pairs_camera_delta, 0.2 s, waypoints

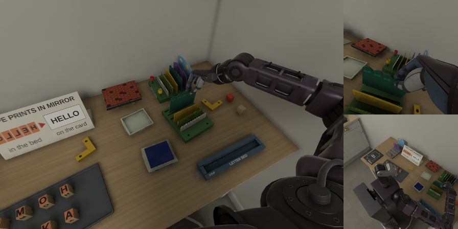R 67 -87 614, -41 66 63, -44 -75 50, 0, tips 12 33 104, 21 43 106, 5 45 105, -9 36 47, -18 35 43. Base. Camera 553, 0 -61 -79

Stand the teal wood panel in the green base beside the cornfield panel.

position x=+5 y=+15 z=+7 rotation rx=-0.1 ry=+0.3 rz=+0.1 grip=+1 thumb thumb_x=+2 thumb_y=+13 thumb_z=-5 index index_x=-3 index_y=-7 index_z=-3 middle middle_x=+0 middle_y=-6 middle_z=-3 ring ring_x=+1 ring_y=-1 ring_z=+0 little little_x=+1 little_y=-1 little_z=+0 | base forward=+0 left=+0 turn_left=+0.0
